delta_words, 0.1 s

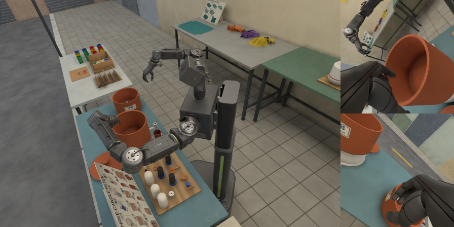R -252 822 1331, 0 100 1, -90 1 -43, 23, tips 13 22 105, 18 57 105, 3 57 105, -10 57 103, -23 59 92. L -420 814 830, -26 95 18, -57 0 -82, 60, tips 12 10 103, 13 -88 104, 5 -37 63, -8 -33 57, -17 -32 53. Base. Camera 1858, -7 66 75, 99 11 0

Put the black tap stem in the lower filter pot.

R right 0 open 1t500499500i500501500m500500500l500500500 L right 0 tipaway 0 open 1t500500500i500500500m500500499r500499499l500500498 B500499501
